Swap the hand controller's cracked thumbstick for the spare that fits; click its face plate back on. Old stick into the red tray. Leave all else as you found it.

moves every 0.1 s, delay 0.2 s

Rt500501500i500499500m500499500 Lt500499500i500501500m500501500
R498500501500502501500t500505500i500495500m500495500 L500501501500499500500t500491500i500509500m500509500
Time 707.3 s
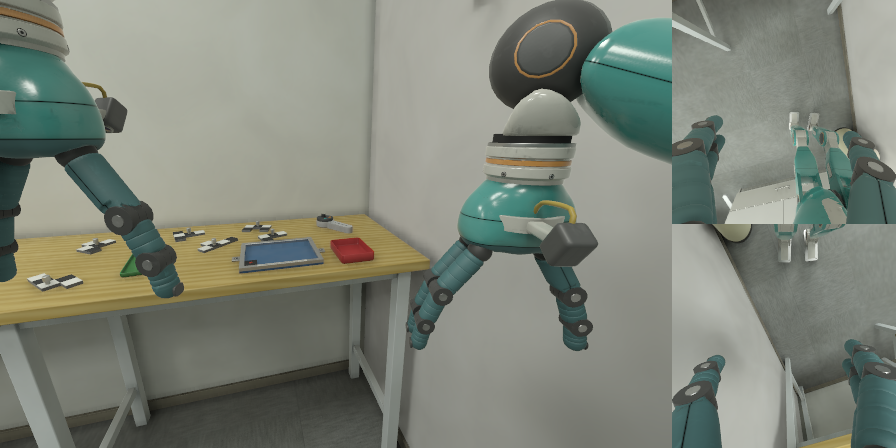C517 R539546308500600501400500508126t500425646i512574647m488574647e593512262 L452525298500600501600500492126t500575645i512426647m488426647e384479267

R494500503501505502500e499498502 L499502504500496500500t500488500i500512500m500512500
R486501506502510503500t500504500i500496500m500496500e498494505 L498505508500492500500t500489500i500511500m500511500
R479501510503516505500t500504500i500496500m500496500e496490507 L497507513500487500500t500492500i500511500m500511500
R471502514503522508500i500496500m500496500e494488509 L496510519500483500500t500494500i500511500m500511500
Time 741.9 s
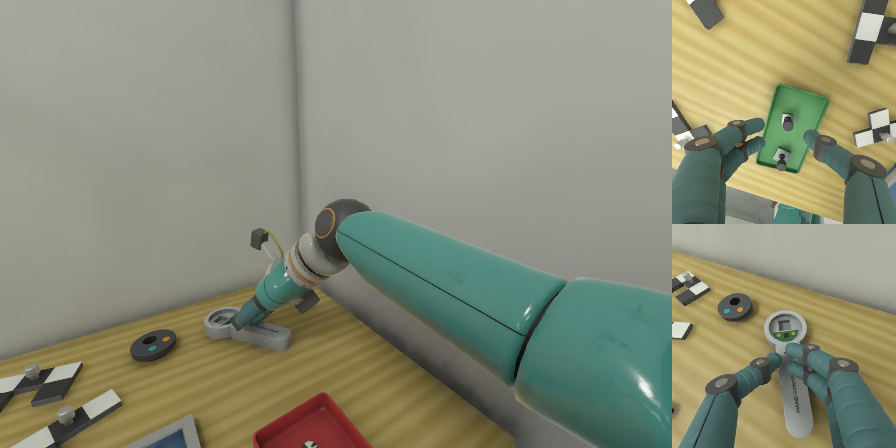C516 R466566347437570534546499589003t500489645i512509646m488510646e542522263 L370556244500600500555500583041t500530645i512471646m488472647e371430213

L505520503500497500500t500496500i500504500m500505500
L502518502t500496500i500504500m500505500
Rm500511505 L500513501t500496500i500504500m500505500
L500507501t500496500i500504500m500505500
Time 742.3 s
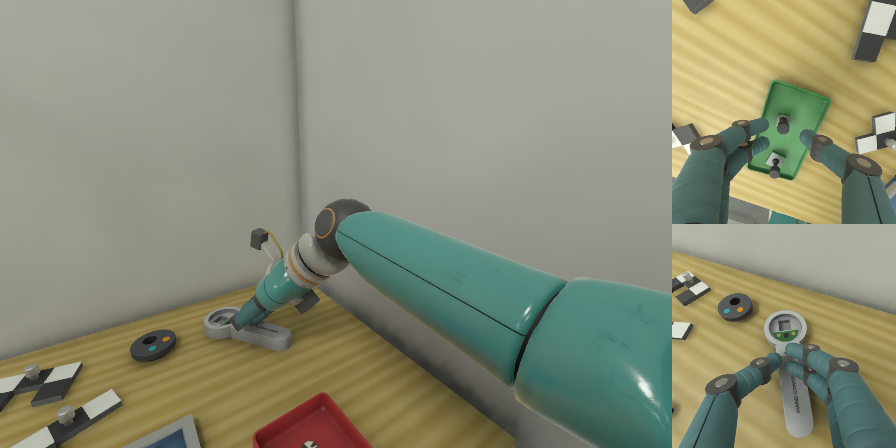C516 R466566347437570534546499589003t500489645i512509646m488510646e542522263 L372563245500600500552499586030t500524645i512477646m488478647e367437216

Lt500496500i500504500m500505500
Lt500496500i500504500m500505500
Lt500496500i500504500m500505500
Lt500496500i500504500m500505500
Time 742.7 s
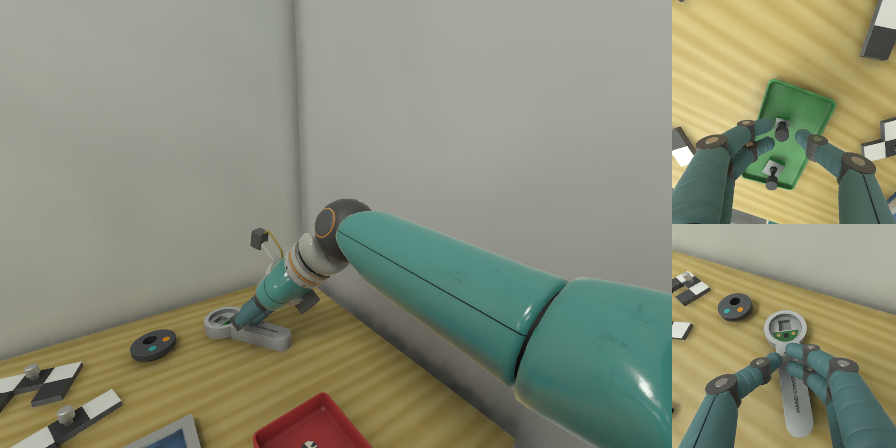C516 R466566347437570534546499589003t500489645i512509646m488510647e542522263 L372566245500600501552499586020t500520645i512482646m488484647e366438217

Lt500496500i500504500m500504500
L500497501t500496501i500504501
L500493501t500496501i500504501
L500487502t500497499i500503499m500504499
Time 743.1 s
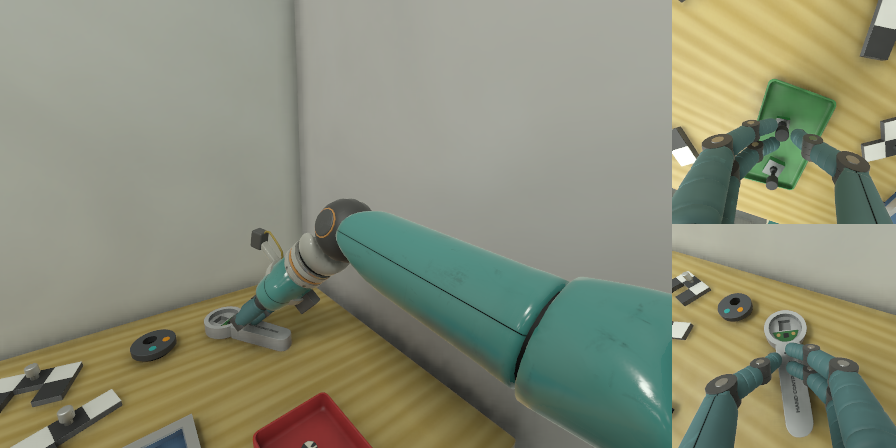C516 R466566347437570534546499589003t500489645i512509646m488510647e542522263 L372565245500600501552499586010t500515645i512486646m488489647e366438216

L499484502t500489495i500509496m500510496
L499486501t500487493i500511494m500512495
L500490501t500490495i500508496m500508497
Lt500491496i500509497m500506498
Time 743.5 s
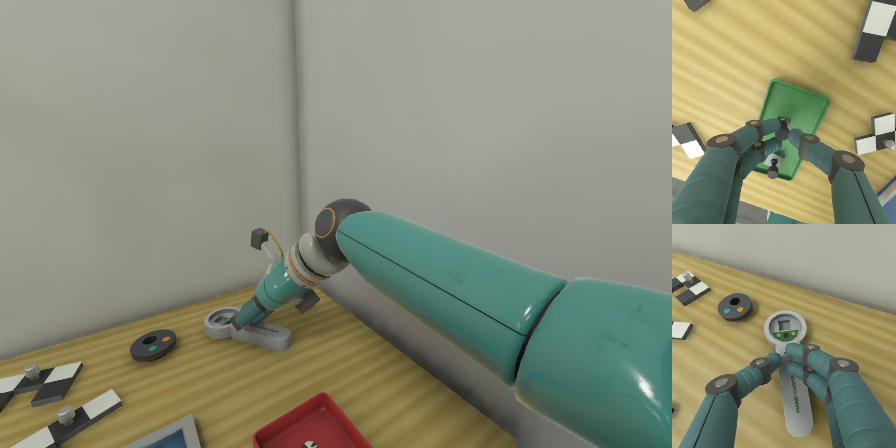C516 R466566347437570534546499589003t500489645i512509646m488510647e542522263 L372559245500600501551499586004t500512645i512488646m488493646e370432215

L500499501t500493498i500507498m500504499
hold
Lt500494497
L500500502t500495498i500506498m500503499
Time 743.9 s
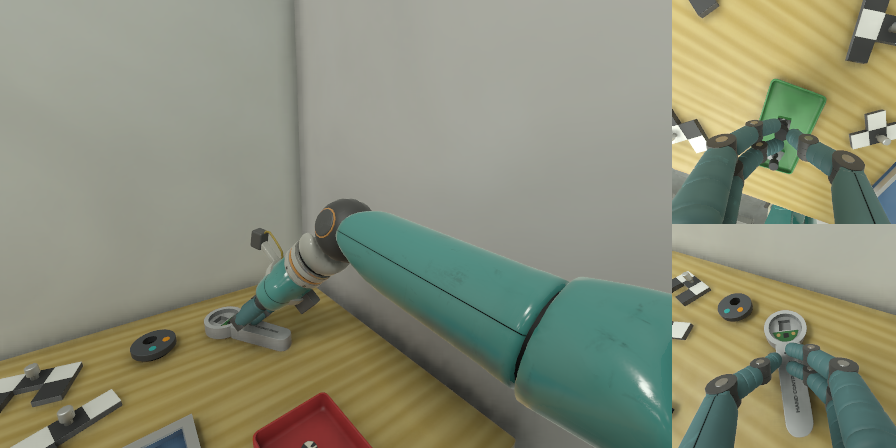C516 R466566347437570534546499589003t500489645i512509646m488510647e542522263 L372557245500600501552499586004t500511645i512488647m488493646e370431214

L502496505499499500500
L506492510t500496498i500505498
L514490522500498500500m500502499
Rm500511504 L522490533499497500500
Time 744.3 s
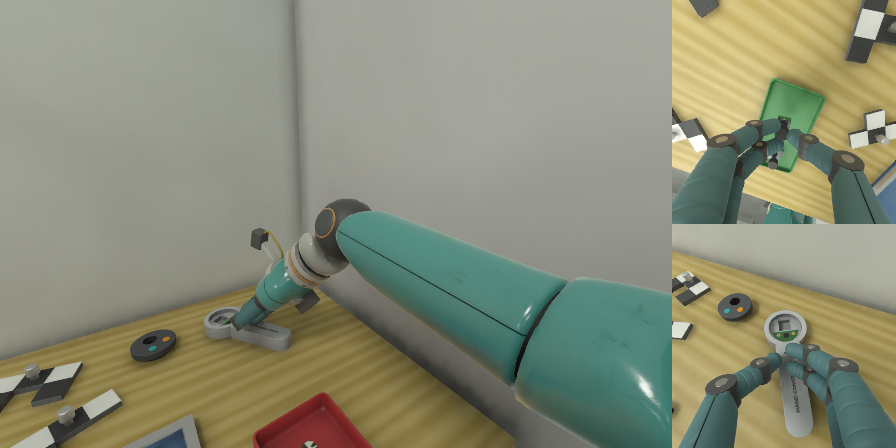C516 R466566347437570534546499589003t500489645i512509646m488510647e542522263 L373556246500600500551500586004t500512645i512488647m488493646e371430214

L530494543499497500500
L535499549499496501500t500495498m500503499
L537501552499496501500t500494498i500506498
L536501553500496500500
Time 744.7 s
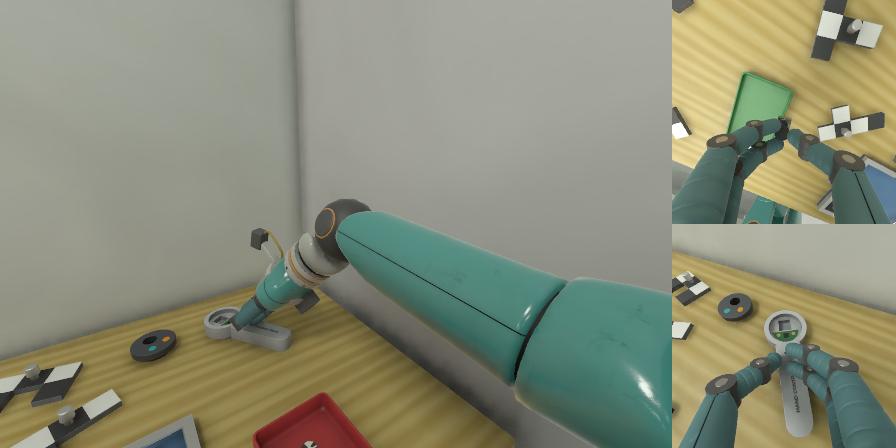C516 R466566347437570534546499589003t500489645i512509646m488510647e541522263 L384553261500600499547501588004t500512645i512488646m488493646e366439218

L536501553500496500500
L536501552499496501500e497565541
L536501552499496501500e508559547
L537501553500496501500
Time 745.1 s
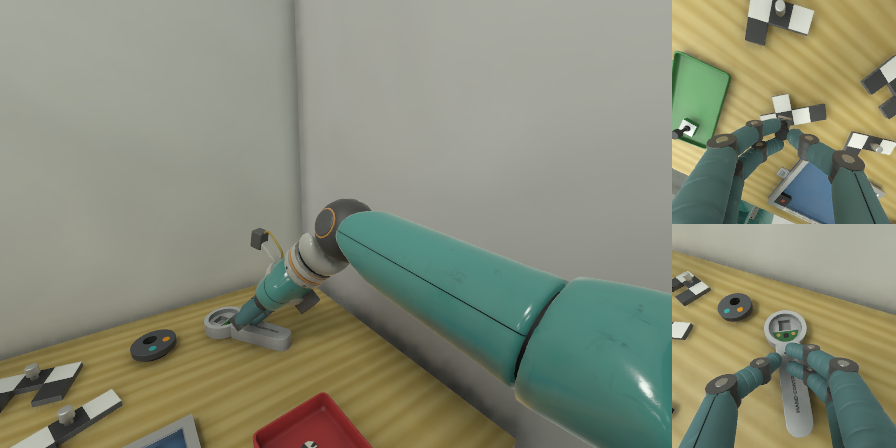C516 R466566347437570534546498589003t500489645i512509646m488510646e542522263 L400552284499600498541502591004t500512645i512488647m488493646e360467232

L536502551500496501500
L537502551499496500500
L537502552499496500500
L537502552500496501500t500496498i500505498m500502499
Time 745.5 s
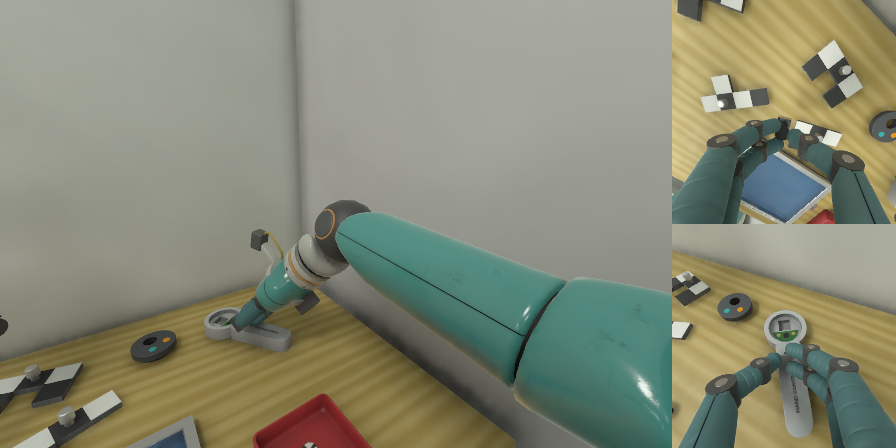C516 R466566347437570534546498589003t500489645i512509646m488510646e541522263 L417553306499600497535503594004t500512645i512488647m488493646e371487254

L537501552500496501500t500495498m500503499
L536501552500496501500i500506498
L536501552501496501500t500493497i500507497m500504498
Rm500511505 L536501551501497500500
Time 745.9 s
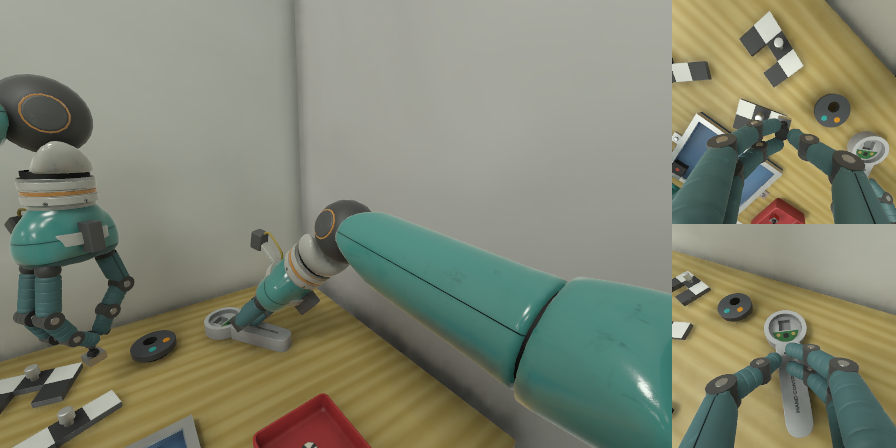C516 R466566347437570534546498589003t500489645i512509646m488510646e541522263 L433553328498600495529505596004t500512645i512488647m488493646e391494274

L532501547500497500500
L527502541500497501500t500492497i500508497m500504498
L519504530501497501500m500505498
L511507519t500491497
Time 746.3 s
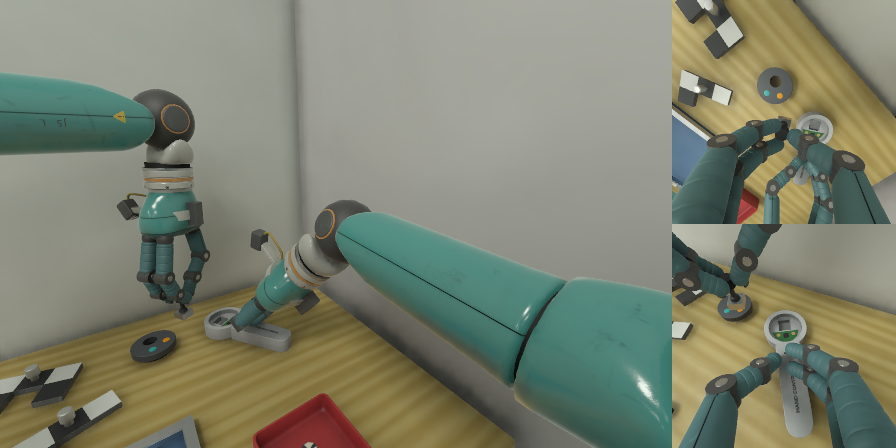C516 R466566347437570534546498589003t500489645i512510646m488509647e541522263 L448553348498600494524506597004t500512645i512489646m488493646e417492287

L504513510
L501517505
L500518503
L500515502t500493497i500507497m500504499
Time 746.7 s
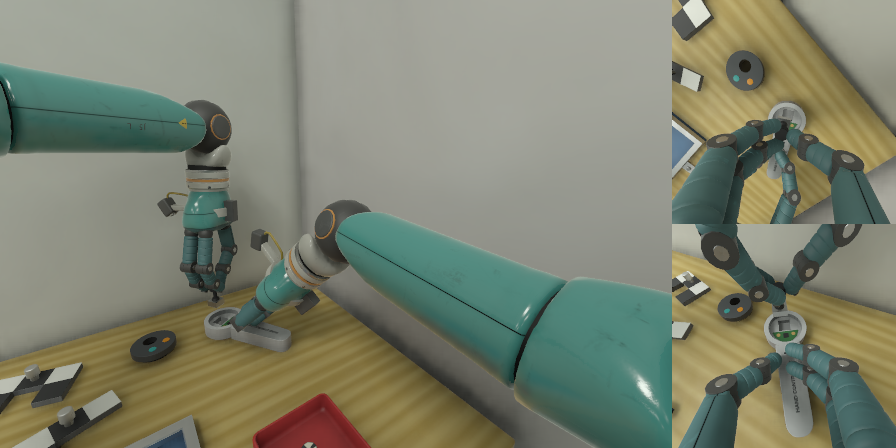C516 R466566347437570534546498589003t500489645i512509646m488509647e541522263 L453556355497600495522506597003t500511645i512489646m488493646e427492289

L499509502t500494497
Li500506498m500503499
Lt500495498
hold
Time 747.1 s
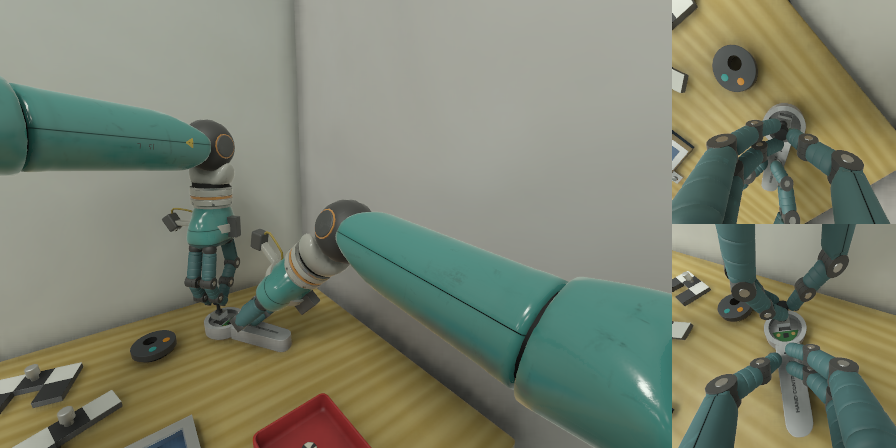C516 R466566347437570534546498589003t500489645i512509646m488509647e541522263 L453561355497600495522505597004t500512645i512488646m488493646e429494289

Lt500496498i500506498m500502499
Rm500512504 Li500505498
hold
hold
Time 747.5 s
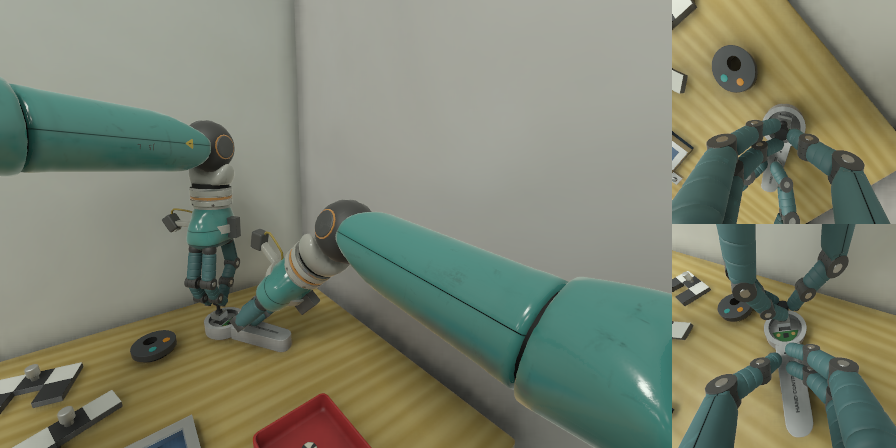C516 R466566347437570534546498589003t500489645i512509646m488509647e541522263 L453561355497600495522505597004t500512645i512488647m488493646e428494289

L500503502500500499500t500495498
L500506502499500498500i500506498
L500507502m500503499
L500506502
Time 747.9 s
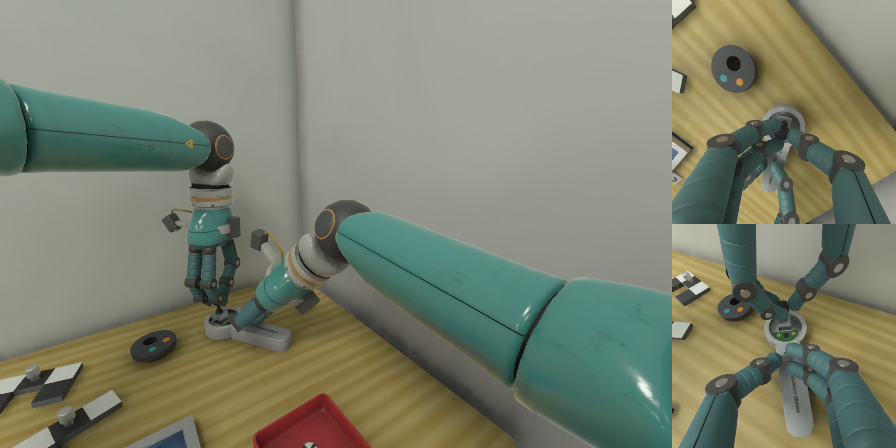C516 R466566347437570534546499589003t500489645i512509646m488510646e541522263 L453562356498600495522505597004t500512645i512488646m488493646e429494289

L499506501
L499507500
L499508500
L499510500t500493498i500507498m500503499
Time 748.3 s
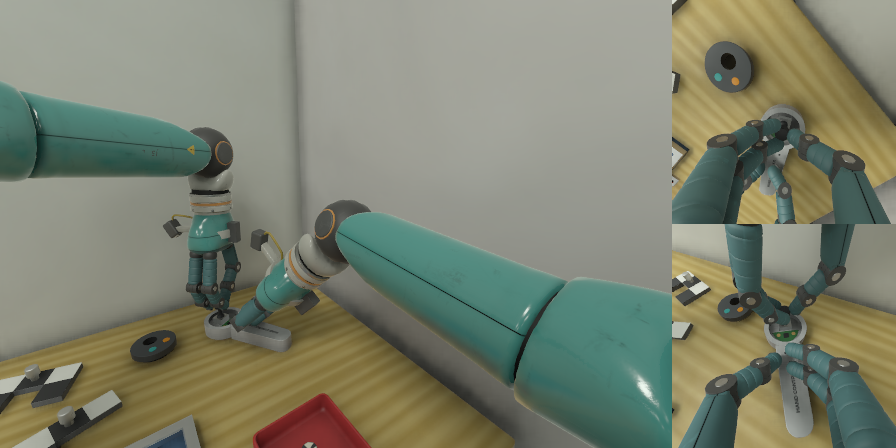C516 R466566347437570534546498589003t500489645i512509646m488510646e541522263 L453564356499600495522505597004t500512645i512489646m488493646e430495289

L500511500t500493497i500507497m500504498
L499512499t500492497i500508497
Rm500510504 L499512499t500493497
L499513499t500492497m500504499
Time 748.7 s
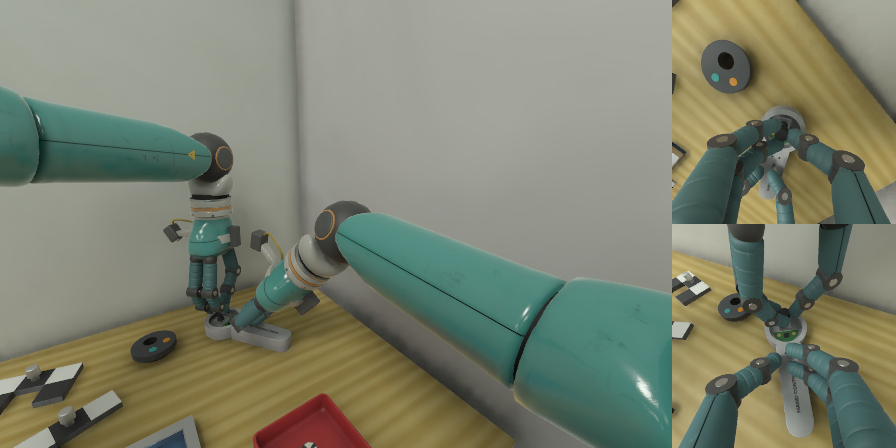C516 R466566347437570534546498589003t500489645i512509646m488510646e541522263 L453566356499600495523505597003t500511644i512489646m488494646e431495289

Lt500490497i500509497m500505499
Lt500489496m500508497
hold
hold
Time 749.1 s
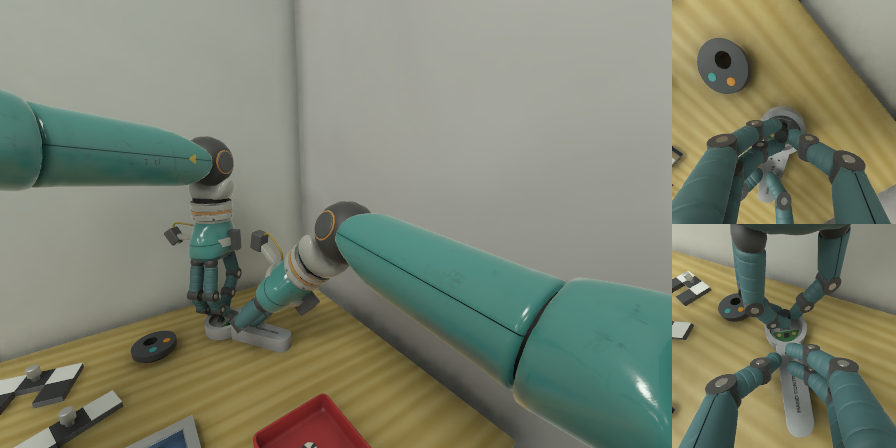C516 R466566347437570534546498589004t500489645i512510646m488511647e541522263 L453566356499600495522505597002t500511644i512489646m488495645e432496289

L499508499t500490496
L499505500
Rm500509505 L499503500
Rm500509505 L500501500
Rm500509505 L500501500
hold
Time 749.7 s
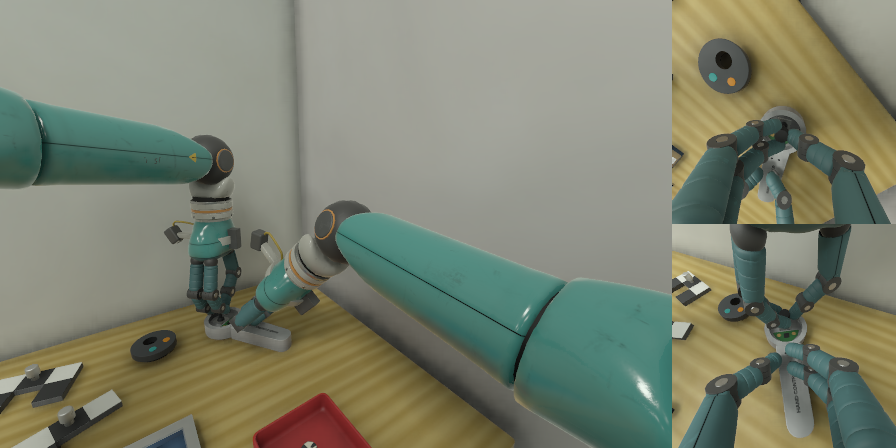C516 R466566347437570534546498589003t500489645i512509646m488510646e541522263 L453566356499600495523505597002t500511644i512489646m488495645e431495289

hold
L500504500t500495499i500504499m500503499
L500506500t500499500i500499500m500500499
Rm500511504 L500507500t500501500i500498500m500499500
L499508500t500503500i500497500m500497500
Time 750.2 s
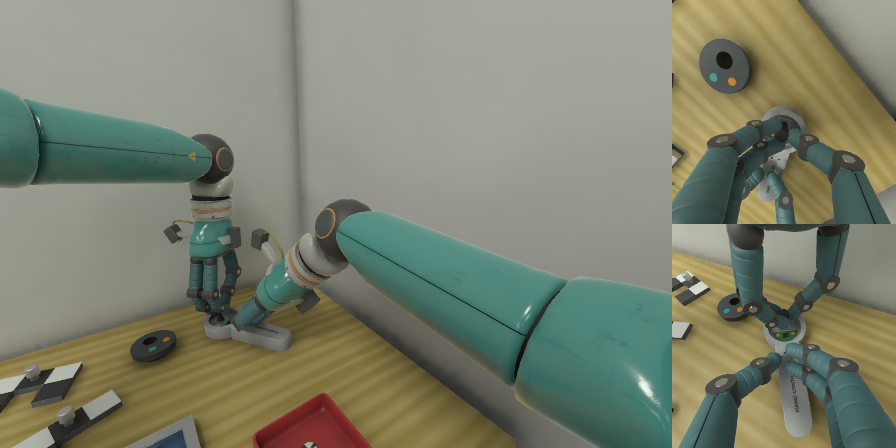C516 R466566347437570534546498589003t500489645i512509646m488509647e541522263 L453566356499600495522505597003t500512645i512489646m488494646e431495289

L499506500t500504499i500497500m500496500
L499501501t500508500i500493500m500487501
L499494501t500517500i500485500m500477500
Rm500511504 L499489501t500523501i500478500m500473501
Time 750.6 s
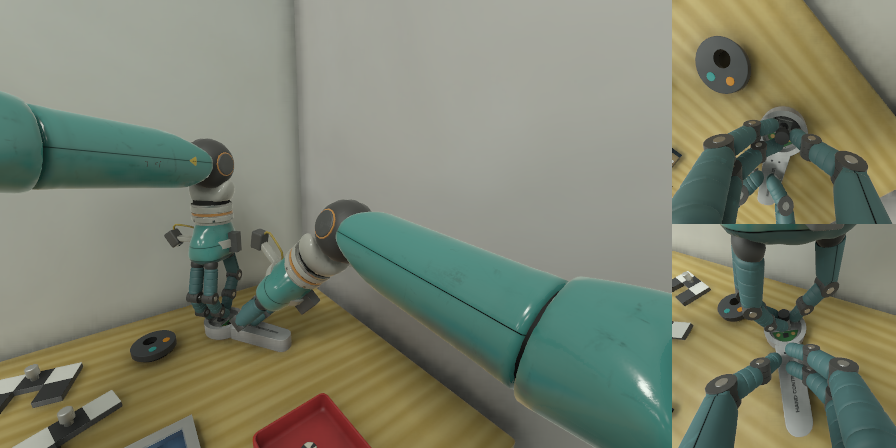C516 R466566347437570534546498589003t500489645i512509646m488509647e541522263 L453567356499600495522506597010t500516644i512485646m488491645e431496289

L498484500t500526500i500474500m500472500
L495482497500501499500t500521500i500477500m500477500
L487489492501503499500
L476499485501505499500m500493500
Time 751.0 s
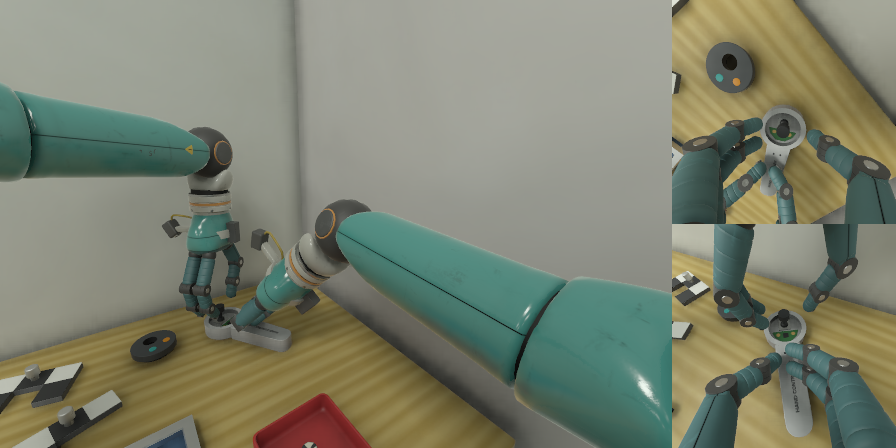C516 R466566347437570534546498589003t500489645i512509646m488509647e541522263 L453561355499600495523505597064t500542645i512461647m488461647e426493289

L468504479501507499500
L465506478502508499500
L471508482502507500500
Rm500512503 L480510487501505500500
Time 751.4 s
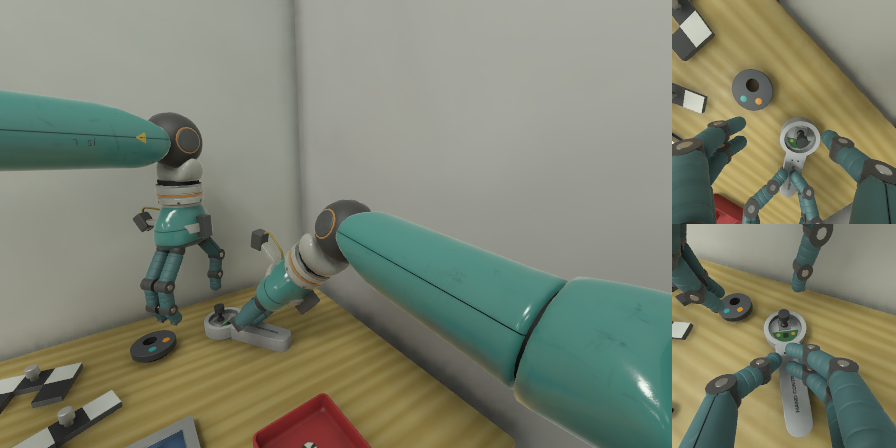C516 R466566347437570534546498589003t500489645i512510646m488509647e541522263 L442559348500600498531502595083t500551645i512450647m488450646e405495282

L488513492500503499500
L491516496500502500500
Rm500511504 L496516498500502500500
L498514499
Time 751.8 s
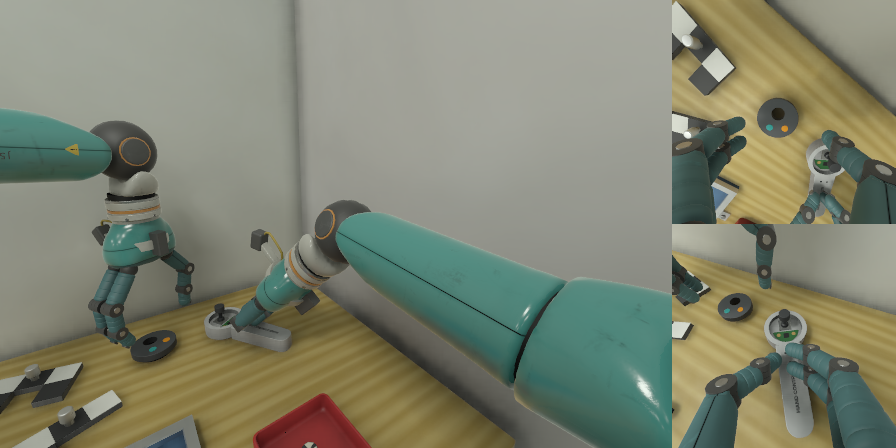C516 R466566347437570534546499589003t500489645i512509646m488510646e541522263 L433564343500600500537500593083t500551645i512450647m488450647e398497277

Rm500510505 L500509501
hold
hold
hold
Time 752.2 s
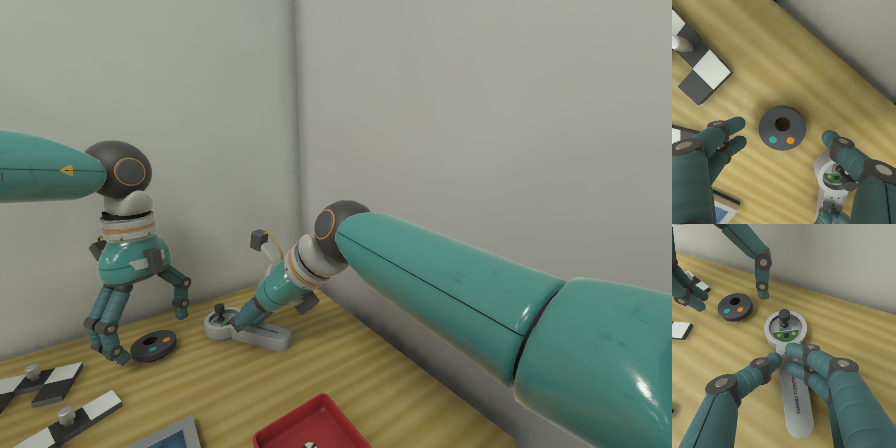C516 R466566347437570534546499589003t500489645i512509646m488510646e541522263 L433568342500600500539500592083t500551645i512450647m488450647e398499277

hold
Rm500510505
L500502501
hold
hold
L499502500
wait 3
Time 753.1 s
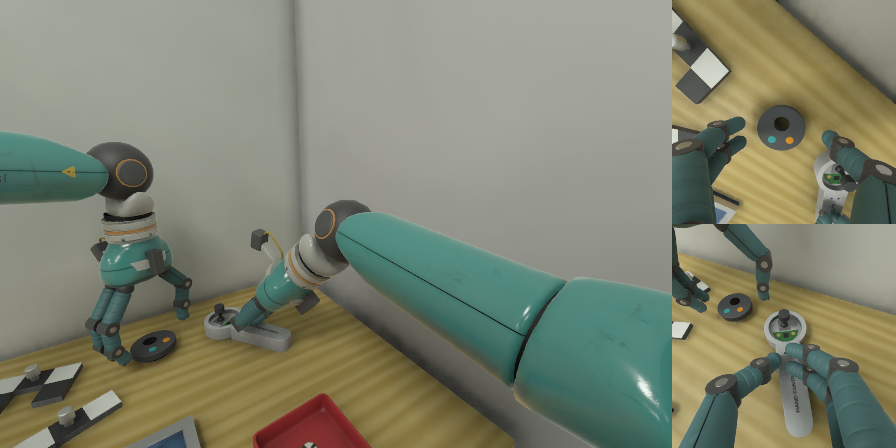C516 R466566347437570534546498589003t500489645i512509646m488509647e541522263 L433568342500600500539500592083t500551645i512450647m488450647e398499277

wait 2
L500505501t500489500i500508500m500509500
L500508500t500486500i500512500m500512500
L500510499i500512500m500512500
L500510500t500492500i500512500m500511500
Lt500497500i500503500m500503500
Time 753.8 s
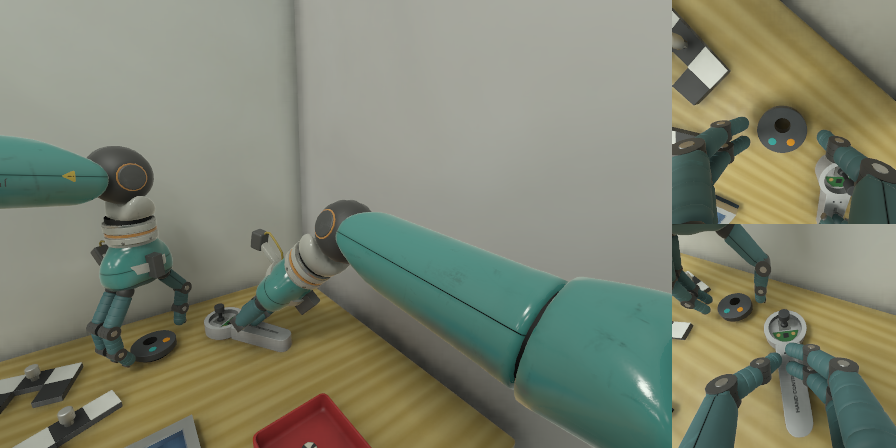C516 R466566347437570534546498589003t500489645i512509646m488509647e541522263 L433570342500600500539500592064t500540645i512459647m488459647e398500277

Lt500487498i500510499m500510499
Rm500511504 Lt500477494i500516497m500516497
Lt500475493i500520496m500519496
Lm500519496
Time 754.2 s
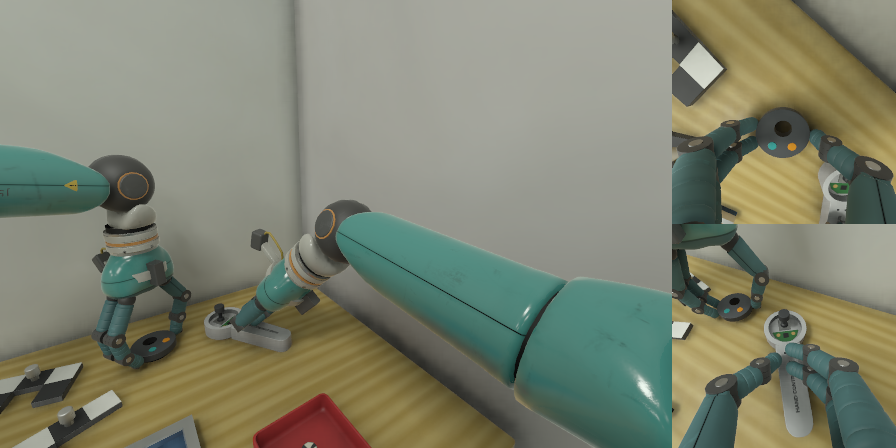C516 R466566347437570534546498589003t500489645i512509646m488509647e541522263 L433572342500600500539500592052t500534645i512465647m488465647e399501277

Lt500480495i500518496m500517496
Lt500483496i500516497m500515497
Lt500484497i500514498m500513498
L499495501t500485497i500513498m500512498
L499489501t500486497i500512498
L500486502t500486497m500511498
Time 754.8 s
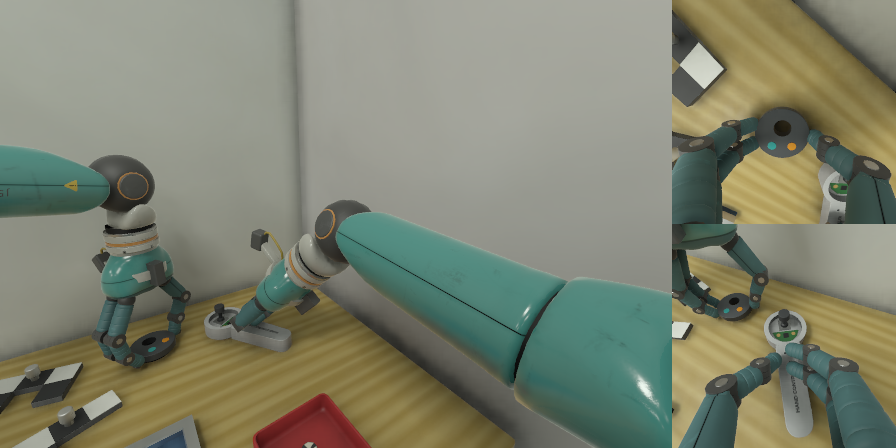C516 R466566347437570534546498589003t500489645i512509646m488510646e541522263 L433572342500600500539500592051t500534645i512465647m488466647e398500277

L501488501t500487497i500511498
L500493501m500510498
hold
hold
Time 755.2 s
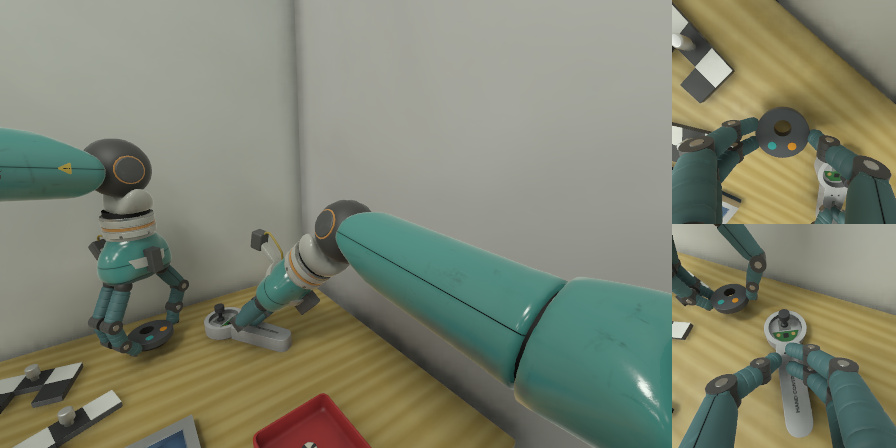C516 R466566347437570534546498589003t500489645i512509646m488510646e541522263 L433566342500600500539500592051t500534645i512465647m488466646e397498277

L502497502t500488498i500510499m500509499
L505492504t500490499i500508499m500508499
Rm500511505 L512487508t500492499i500507499m500506499
L519486511t500493499i500506499
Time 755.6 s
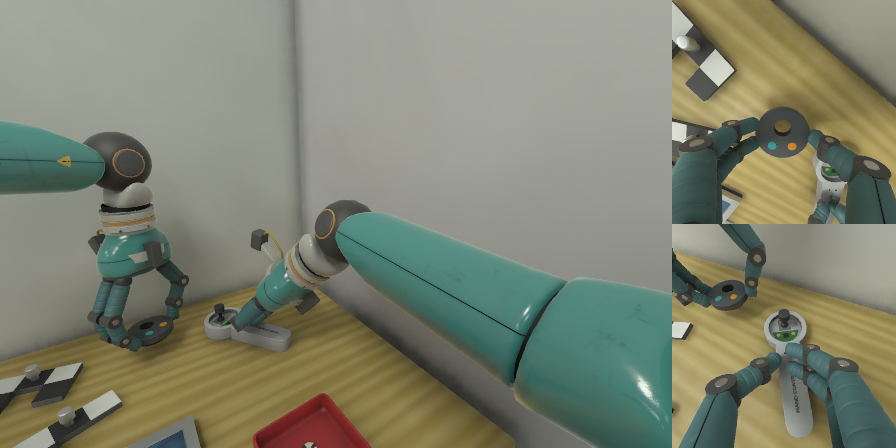C516 R466566347437570534546498589003t500489645i512509646m488510646e541522263 L434564343500600501539499592052t500534645i512465647m488466647e398497277

L527491516t500493499i500505499m500505499
L532499519t500494499
L534503520m500504499
L529503518500501501500t500495499
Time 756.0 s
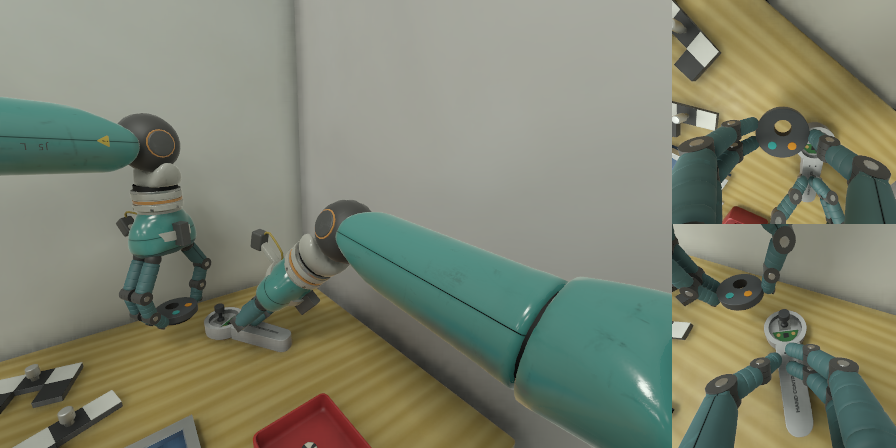C516 R466566347437570534546498589003t500489645i512509646m488509647e541522263 L445560348500600500539500592052t500535646i512465647m488466647e409495283

L521503513
Rm500512504 L513502508i500504499m500504500
L505501504
L501501502
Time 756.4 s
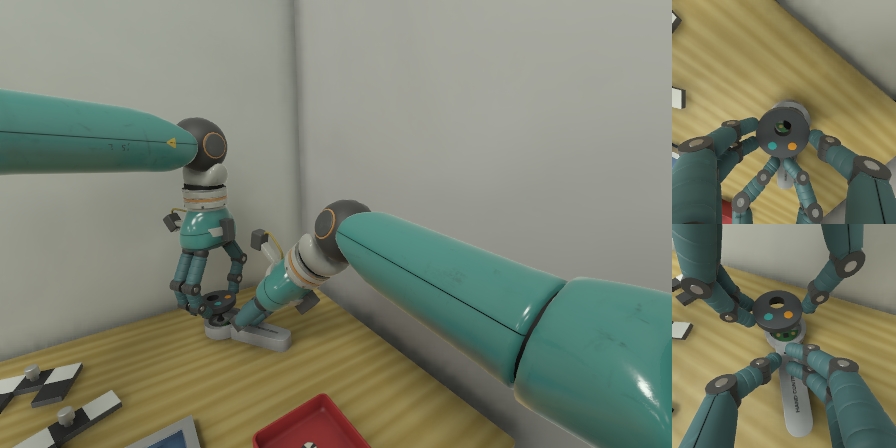C516 R466566347437570534546498589003t500489645i512509646m488509647e541522263 L455560354499600500539500592053t500535646i512465647m488466646e421494288

Li500504500
hold
hold
hold
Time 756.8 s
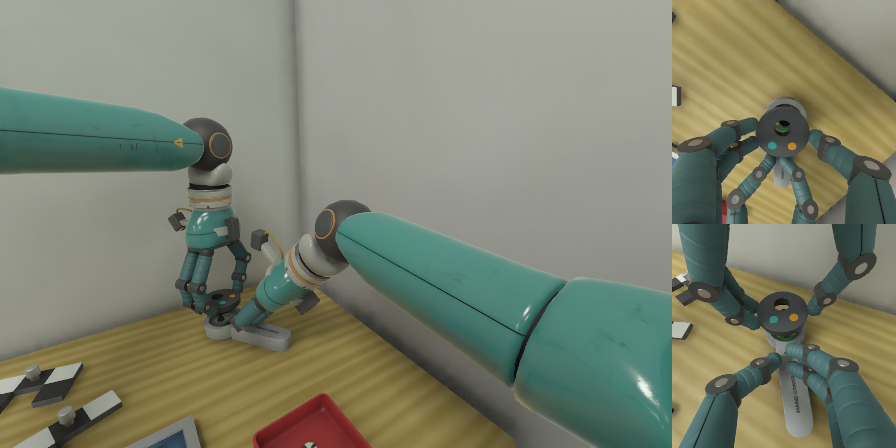C516 R466566347437570534546499589003t500489645i512509646m488510646e541522263 L455560354499600500539500592053t500535646i512465647m488466647e422494288

hold
hold
L499503503499500498500t500489498i500509499m500509499
L499505505t500480495i500516497m500515497
L500507504500500499500t500472492i500522495m500521495
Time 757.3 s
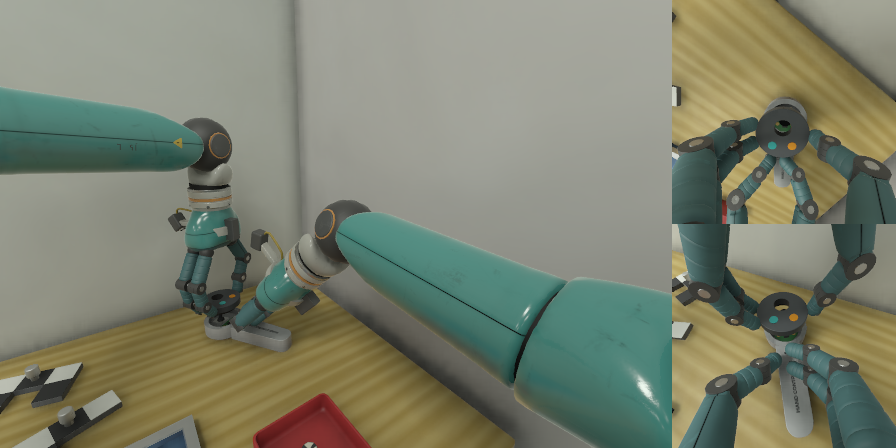C516 R466566347437570534546499589003t500489645i512509646m488510646e541522263 L455561354500600500539500592052t500535645i512465647m488466647e422495288

L500508502t500474492i500521495m500520495
L499510500
L500510501t500477493i500520495m500519495
L500510501t500478494i500519496m500518496
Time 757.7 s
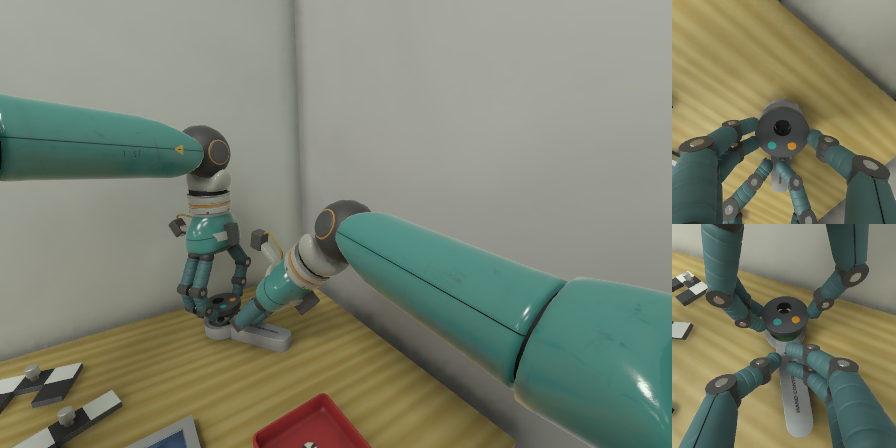C516 R466566347437570534546499589003t500489645i512509646m488510646e541522263 L455564355501600500539500592050t500533645i512465647m488466647e423496288

Rm500511505 L500509501t500479494m500517496
L500509501i500518496
L500508501
L499507501
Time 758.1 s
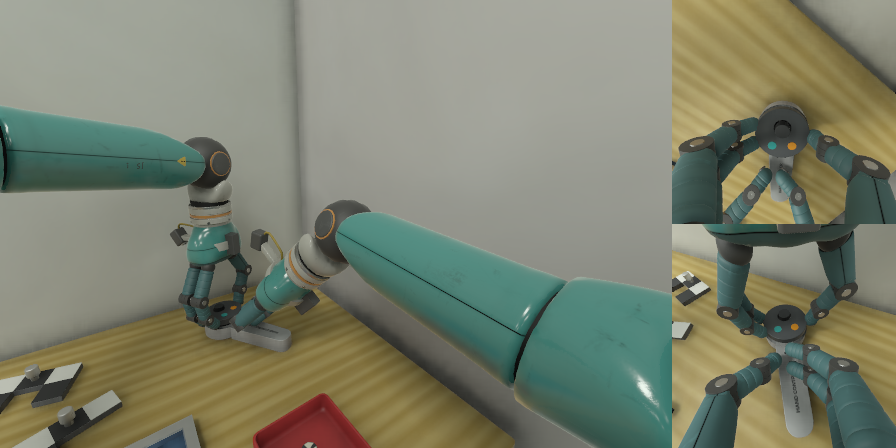C516 R466566347437570534546498589003t500489645i512509646m488510647e541522263 L455567355501600500539500592050t500533645i512465647m488467647e425497287

L499509501
L499511501
L499512501
Rm500510504
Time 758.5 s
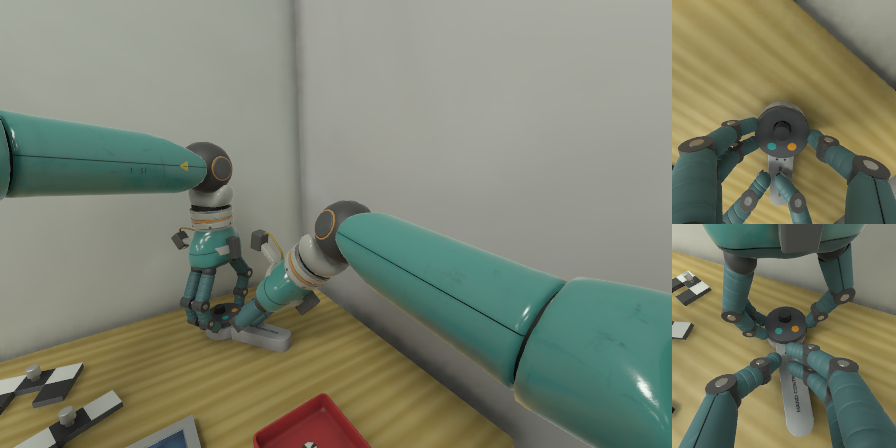C516 R466566347437570534546498589003t500489645i512509646m488510647e541522263 L455568355501600500539499592050t500533645i512465646m488466646e426498288

Lt500478494m500518497
Lt500477494i500519497
hold
Rm500509503 Lm500519496
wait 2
L499512501
hold
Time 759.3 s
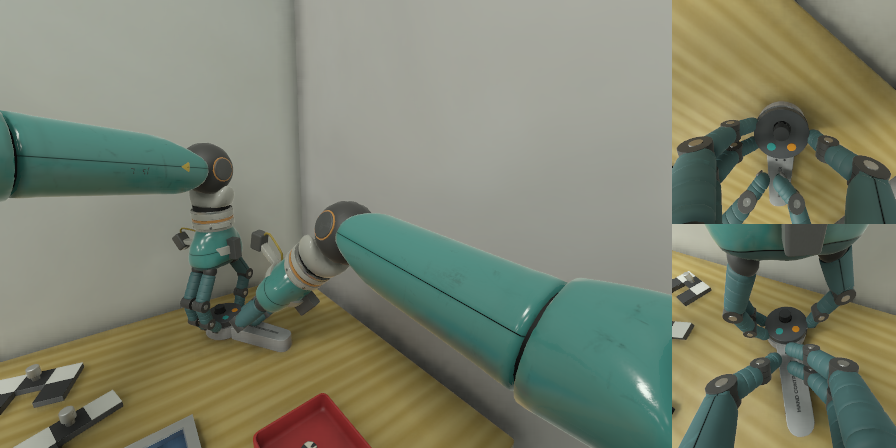C516 R466566347437569534546498589004t500489645i512509646m488511647e541522263 L455569355501600500539500592050t500533645i512465646m488466646e426498288

Rm500508503 L499513500
L499514500
hold
Rm500507503
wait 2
Rm500506504 L499511500
L499509500
Rm500506504 L499506501
L499504501
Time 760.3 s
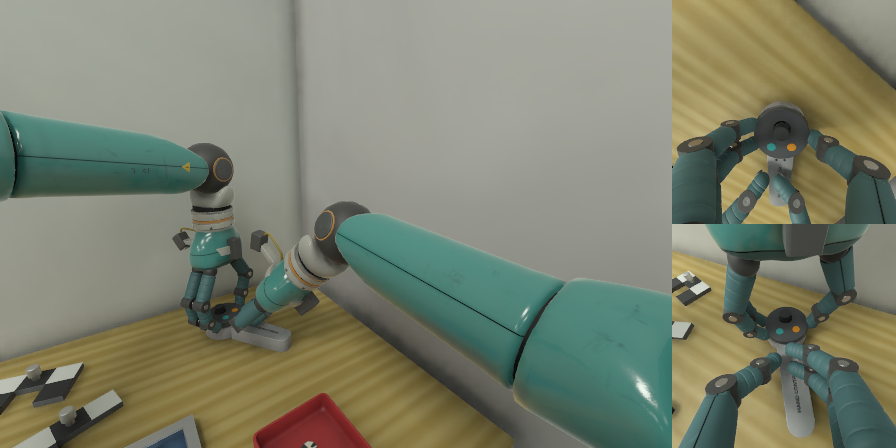C516 R466566347437569534546498589004t500489645i512509646m488510647e541522263 L455568355501600500539500592050t500533645i512465646m488466646e426498288

L499502501
L499500501
L499500500
hold
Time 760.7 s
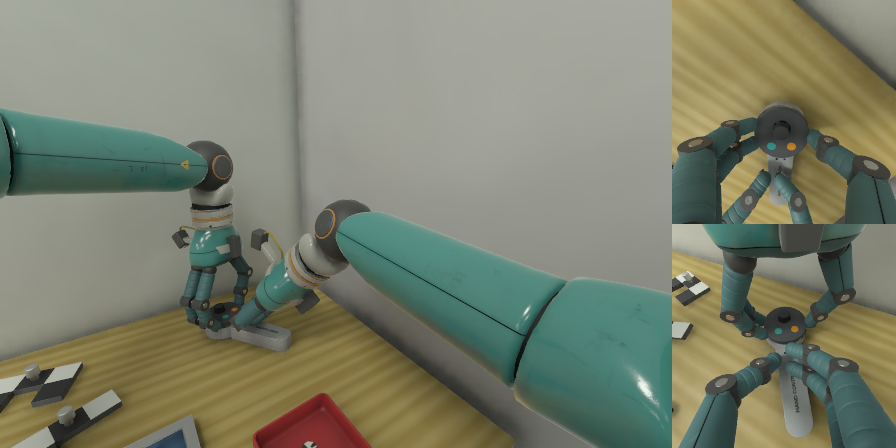C516 R466566347437570534546498589003t500489645i512509646m488509647e541522263 L455568355501600500539500592050t500533645i512465646m488466646e425497288

hold
hold
hold
Rm500509503
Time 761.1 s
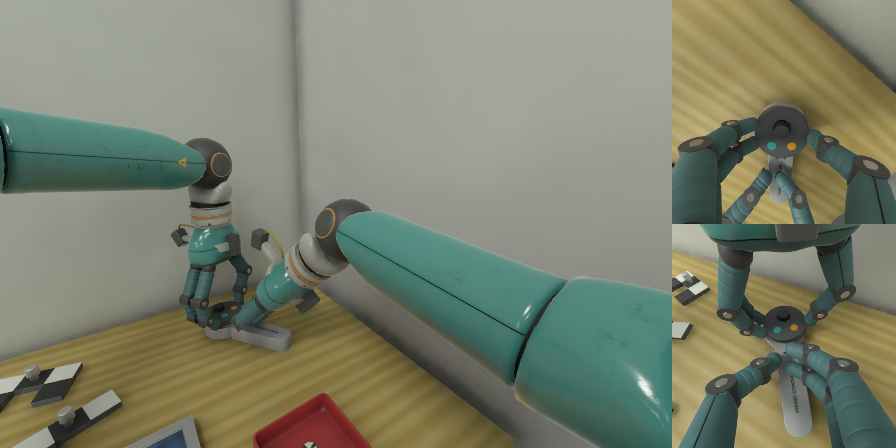C516 R466566347437570534546498589003t500489645i512509646m488509647e541522263 L455567355501600500539499592050t500533645i512465647m488466646e424497287

hold
L500504500
L500505500t500478494m500518497
L499504500
Rm500509504
hold
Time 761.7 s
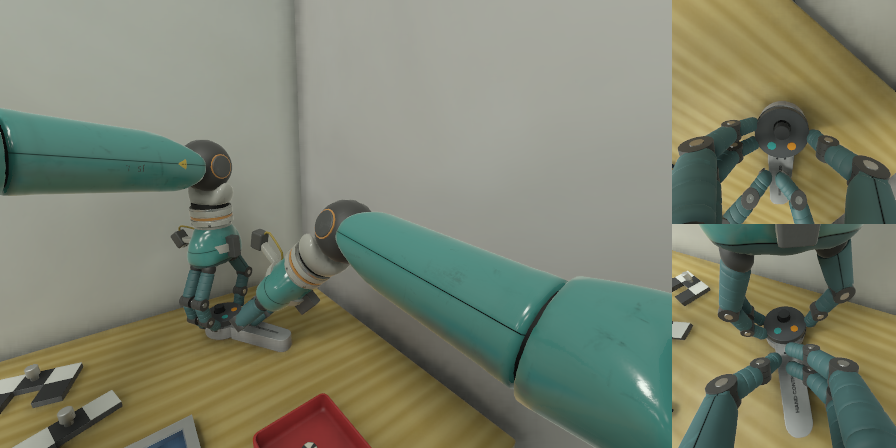C516 R466566347437570534546498589003t500489645i512509646m488509646e541522263 L455568355501600500539499592050t500533645i512465647m488466646e425497287

hold
L500499500
L500495500
L499491501
L499490501
L500490501
